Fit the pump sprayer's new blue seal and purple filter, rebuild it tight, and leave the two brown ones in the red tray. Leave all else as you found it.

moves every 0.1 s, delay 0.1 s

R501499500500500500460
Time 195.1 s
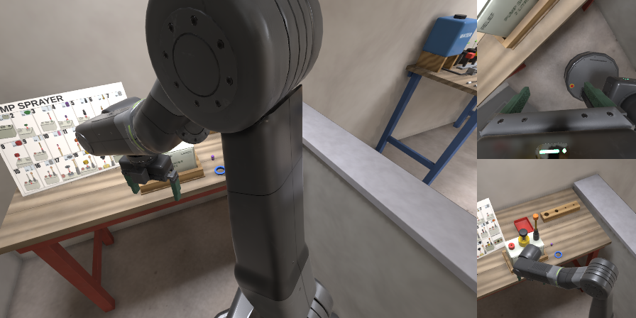C541 R446621352500600500598500479110e501513296

R506496501500500500460
R514490504500501500460
R526482507500502500500
R536475510500503500463
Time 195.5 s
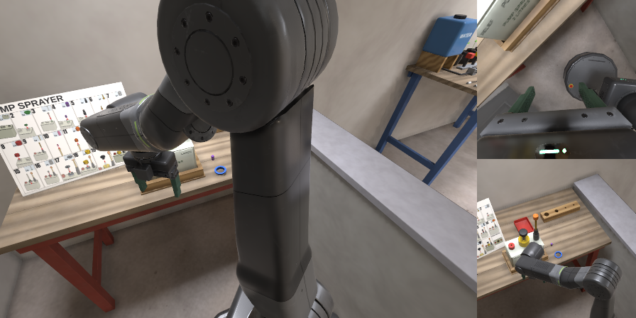C541 R450618353500600500598500478078e503512295

R542470511500503500500
R543469512500503500500
R543469512500503500500
R543470512500504499500
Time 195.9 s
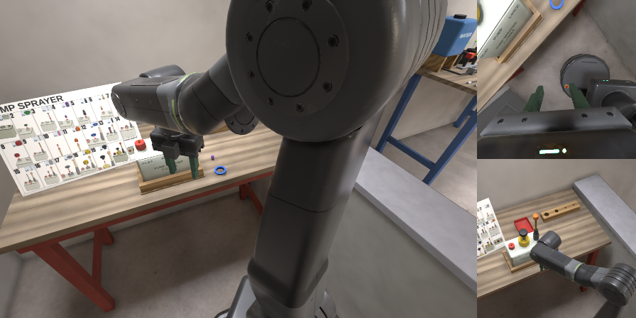C541 R468605358499600500596501474052e515510289

R543470512500504499500
R543469513500503499500
R543469513500503499500
R543469513500503499500
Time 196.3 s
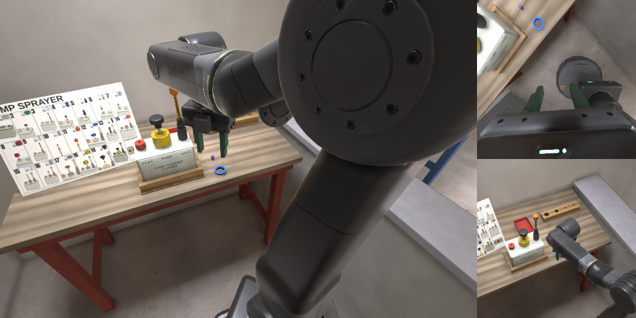C541 R486591363499600500595500468052e522509282

R543469512500503500500
R543469512500503500500
R543470513500503499500
R542471513500504499500
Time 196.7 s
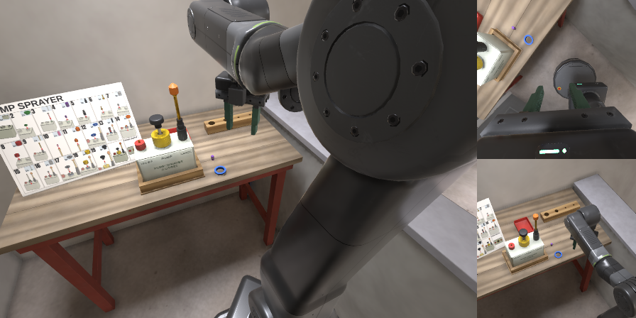C541 R505578368499600500593501464052e524509279

R535476510500503499500
R524483507
R514490505500501499500
R507495502
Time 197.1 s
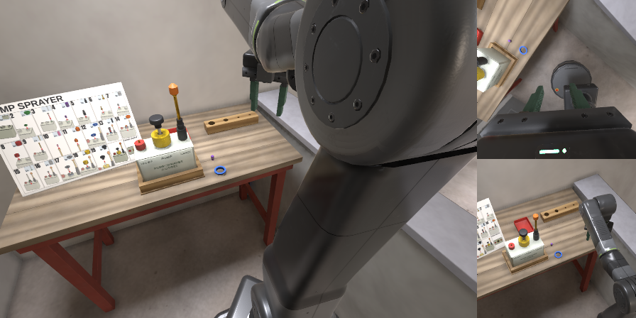C541 R518569372499600500592500461052e523509280

R503497501
hold
R501500500
hold
hold
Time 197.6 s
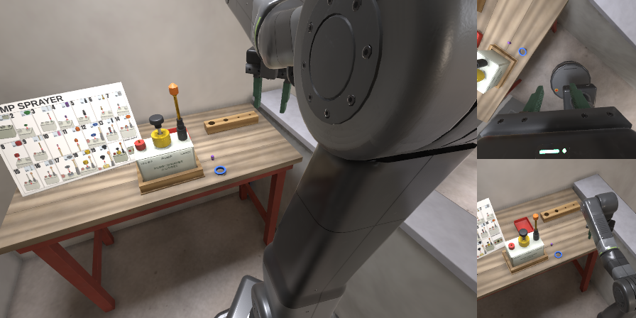C541 R519568373500600500592500460052e523509280

hold
R500497500
R500490500e500491499
R500482499e500482499
R500476499e500478499
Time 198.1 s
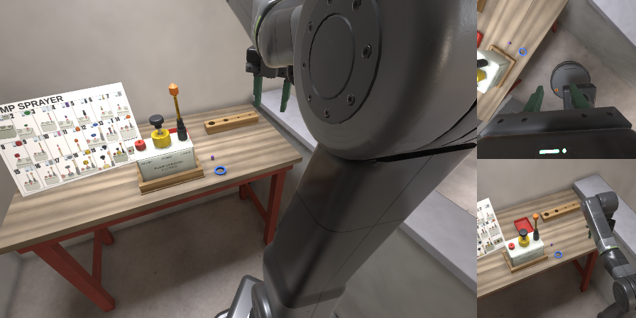C541 R520566373500600500592500460052e523508281

R500475500e500479499
R500477500e500480500
R501482500e500480499
R501490499e500483499
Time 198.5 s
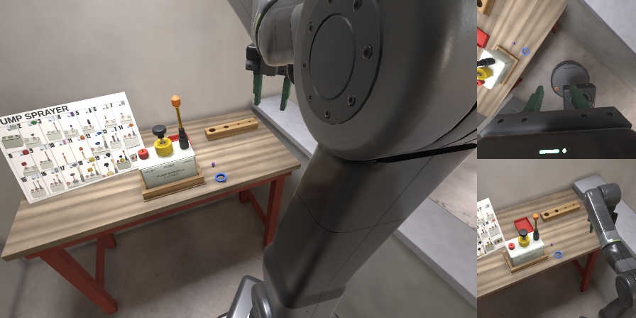C542 R520568372500600500592500460052e524511279

hold
R500500500
hold
hold
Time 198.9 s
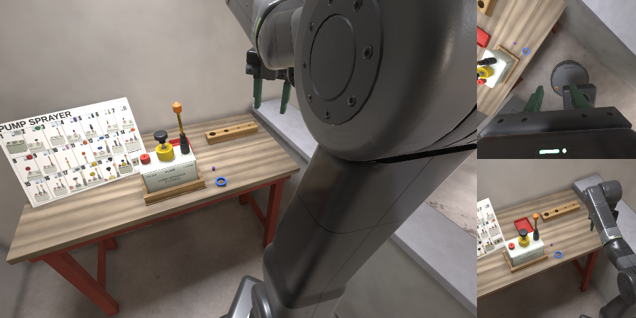C541 R520570376500600500592500461052e524511284

hold
B501500503
B505500511
B511500522
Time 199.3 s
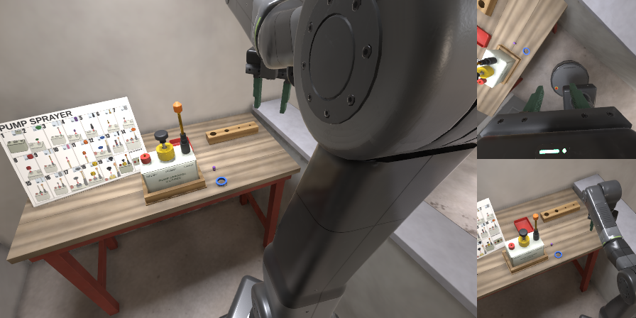C541 R519569376500600500592500461052e524511284

B516500533
B520501544
B524501553
B528501560
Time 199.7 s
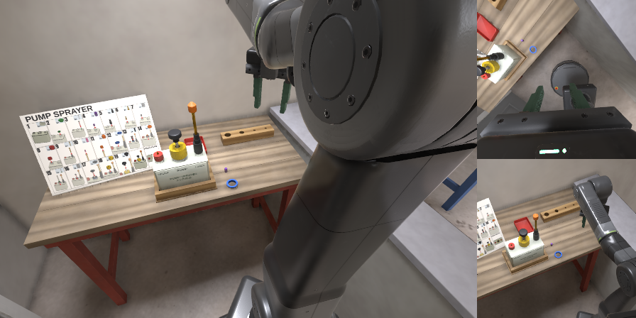C541 R518565377500600500592500462052e523507284

B531501566
B533502572
B534502576
B535502577
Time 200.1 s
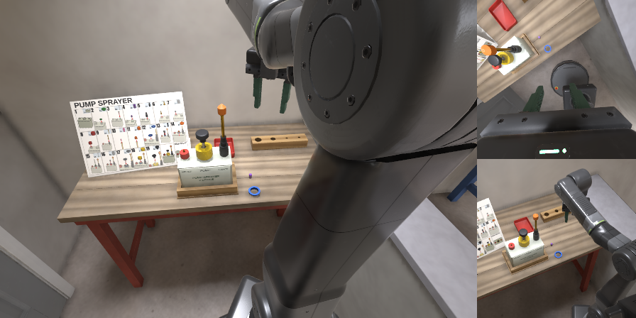C541 R518568375500600500592500462052e522510281

B536502577
B535503575
B533502572
B531502567
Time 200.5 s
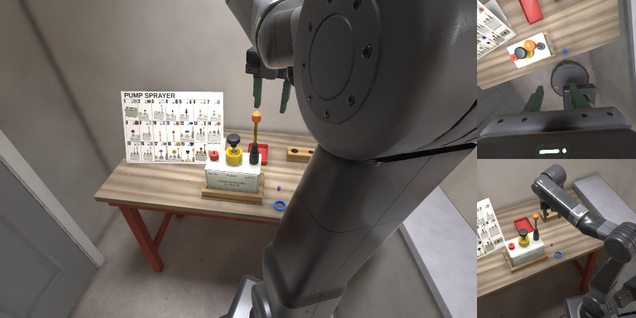C541 R517568374500600500593500463052e524509281

B528501561
B524501553
B520501544
B516501534
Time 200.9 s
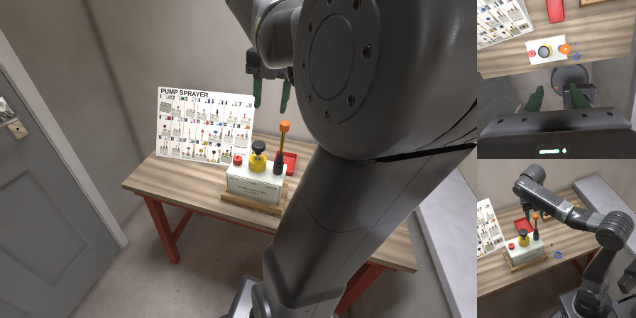C540 R520566376500600500592500461052e524508283

B511500524
B505500513
hold
hold
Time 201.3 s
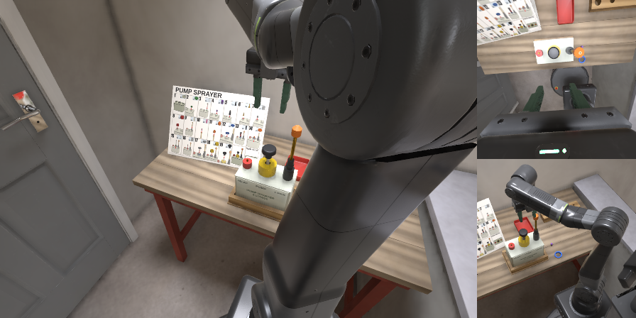C543 R517573371500600499592500461052e521514279

hold
hold
R504510496501499500500
R508521492503497499500
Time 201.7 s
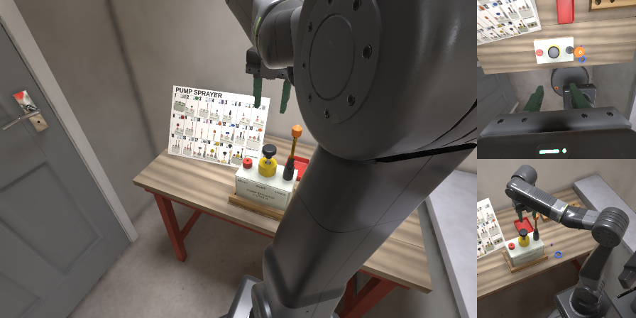C543 R517573371500600500592500461052e521514279

R513532488506492498500
R517539486510487497500
R521541486514482496500
R523539489517478497500
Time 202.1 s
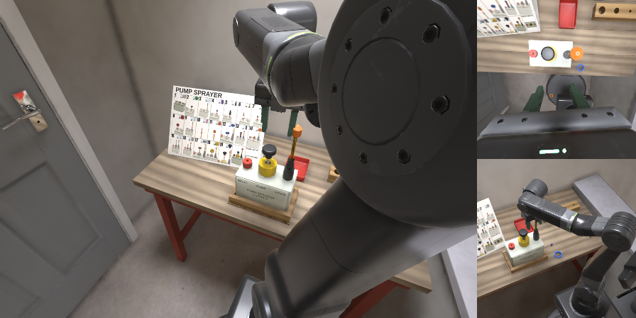C543 R523589366502599511597501476052e523515270

R524536494518476498500
R523534498518477499500
R521531503518478501500
R519528506517479503500
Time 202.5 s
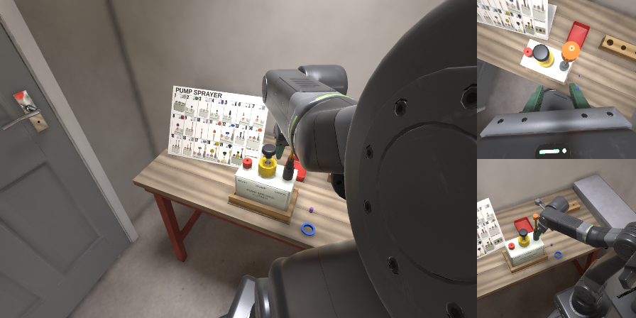C543 R533605364495593537599501511052e523516258

R516527510515480503500
R512528514514481504500
R509529517513483504500
R503532522511485504500
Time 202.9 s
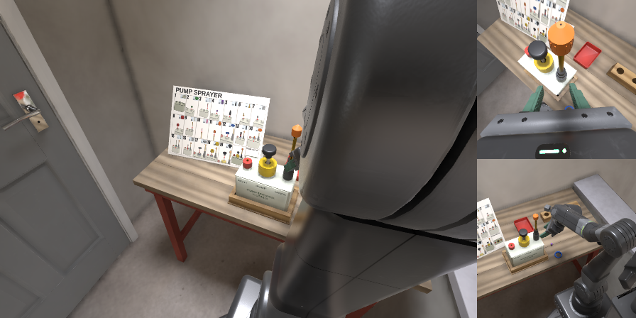C543 R539617369476581553592501540052e518515268

R497534525509488504500
R494527522505493502500
R493517514
R494508507
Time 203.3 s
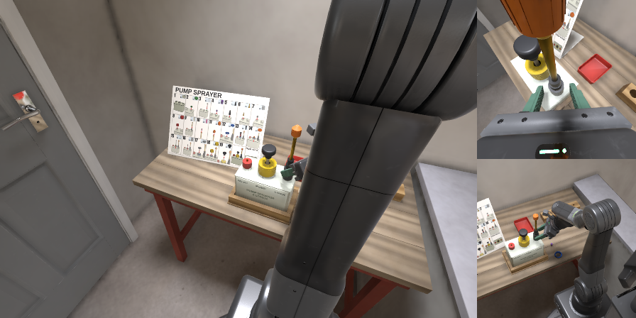C543 R538630378465574557585500553052e526515291

R497503504
hold
hold
hold
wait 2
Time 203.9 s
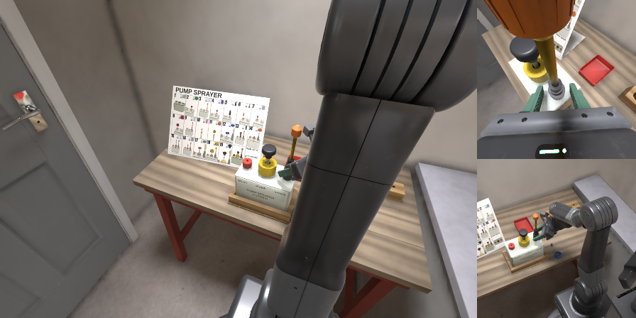C543 R537632380465574557585500553052e527516295

R500500500
R500500501500500500460
R500500501500500500460
R500500500500499500460
hold
R500499500500500500460
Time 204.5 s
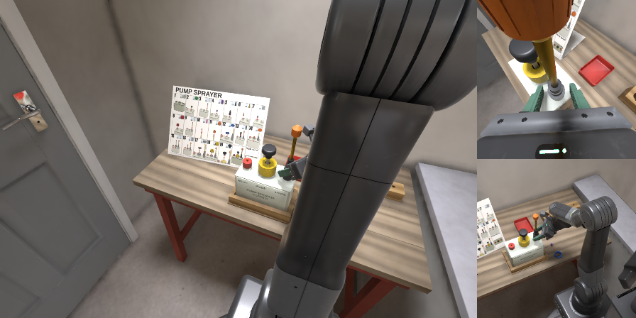C543 R537632380464574557585500553048e527516295

R500499500500501500469
R500499500500499500500
R499499499500494500500
R499499499500488500500
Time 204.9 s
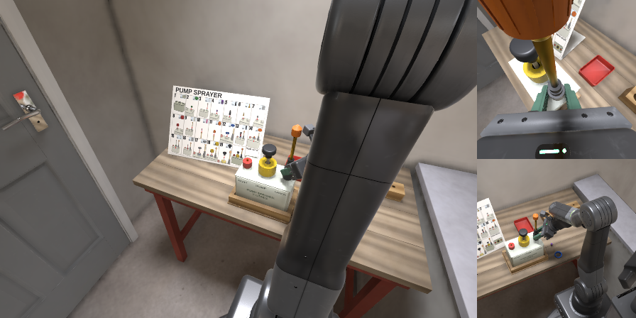C543 R537632380464574556584500554031e528516295

R499499498500484500500
R500499498500483500500
R499499499500482500500
R499499499500482500500
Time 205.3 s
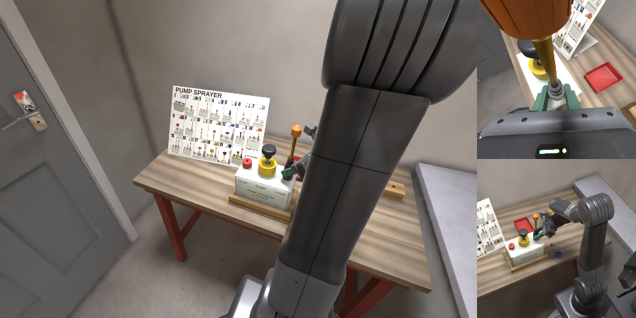C543 R537632380453574547571500571031e531517300

R500499499500482500500
R500499498500482500500
R499499498500482500500
R499499498500482500500
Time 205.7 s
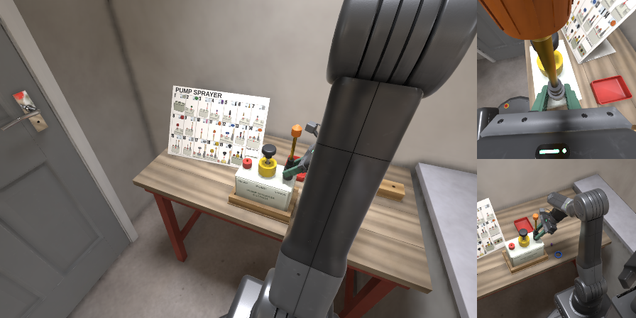C543 R536632379442574532548500587031e534519308

R499499499500482500500
R499499499500482500500
R499499498500482500500
R500500498500483501500
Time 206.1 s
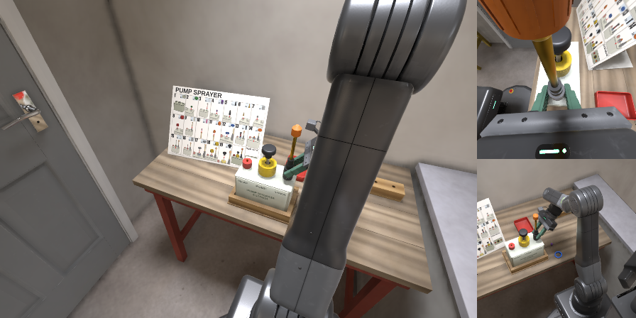C543 R536632379435575515522500597031e537522315

R500500498500484500500
R499499499500487500500
R499499499500493500500
R499499499500497500500
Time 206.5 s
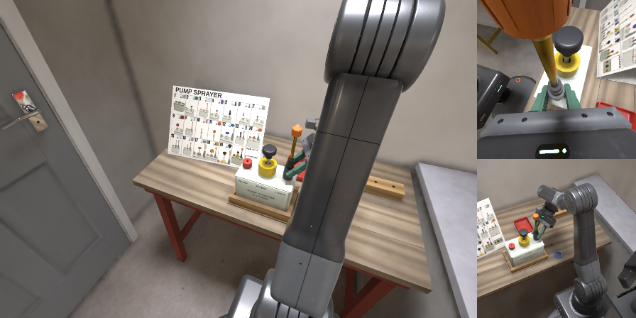C543 R536632379433574499499500600031e538524321

hold
R500499499
hold
hold
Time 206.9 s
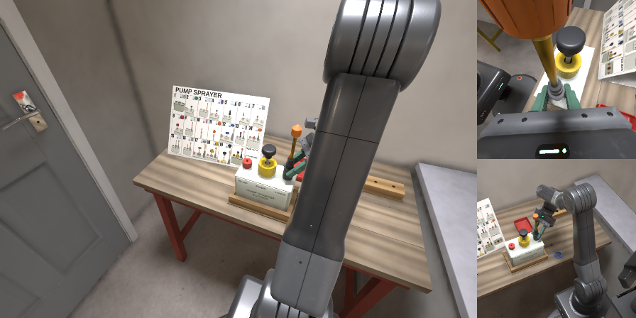C543 R536632379433574497496500600031e538525322

hold
R499498498
hold
hold
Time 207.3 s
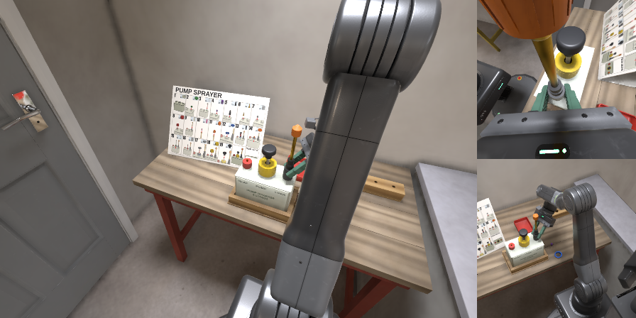C543 R536632378433574497496500600031e538525322

hold
hold
R500499499500500500521
hold
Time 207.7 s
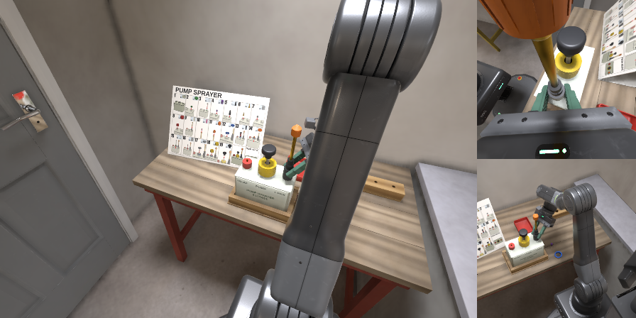C543 R536632378433574497496500600031e538525321

hold
hold
hold
hold
R502494499
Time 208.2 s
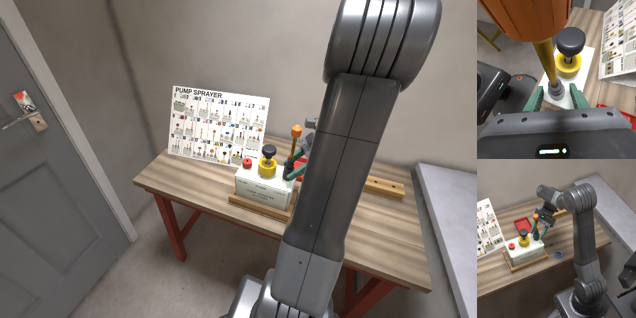C543 R536632378433574497496500600052e538525321

R506484499
R510474499500503499500
R514465498500507497500
R514464497500513493500
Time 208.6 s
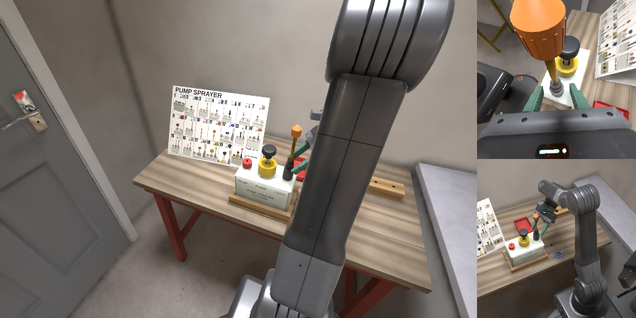C543 R539624378434575500500500600052e537523318

R509470495499520489500
R504477494497525487500
R502482493496526487500
R500485493495526487500
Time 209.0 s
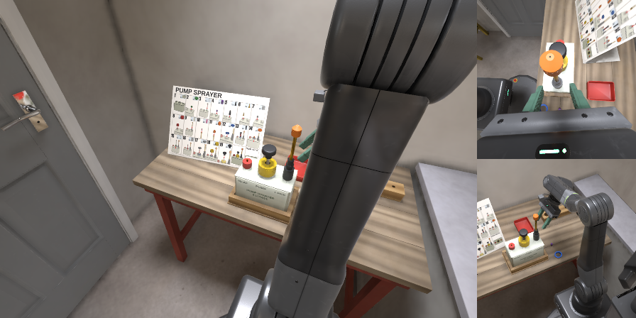C543 R543611377450585516531501595052e530517300

R498486494494526488500
R497487495493525488500
R496488497491525489500
R494489498490526491500
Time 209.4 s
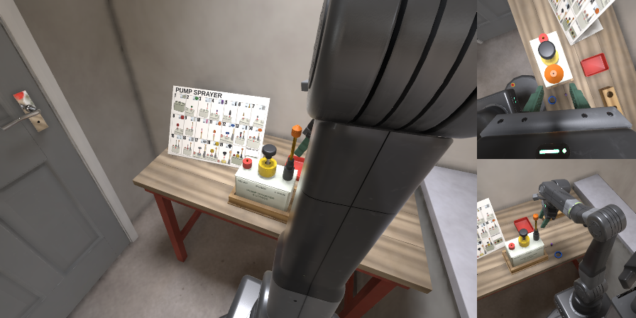C543 R543605374475594522565500576052e523514284

R494489499489526491500
R494489501489526492500
R493489504488526494500
R494491507489524496500
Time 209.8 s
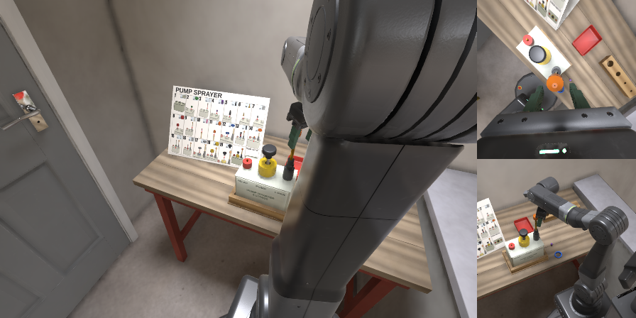C543 R540600374494599512590500544052e521514281

R495493509491518497500
R497495508494511498500
R499497505497506499500
R499499502
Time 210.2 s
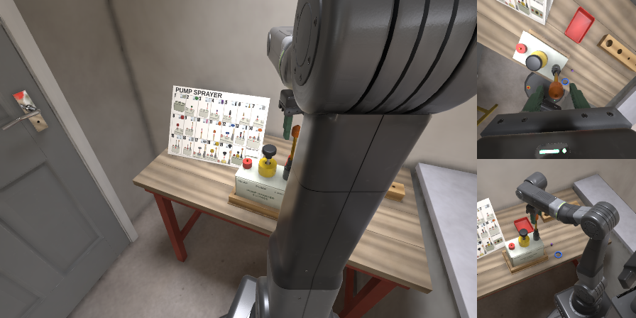C543 R538597378500600500598500522052e521515289

hold
R500499500
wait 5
R500500500
hold
hold
hold
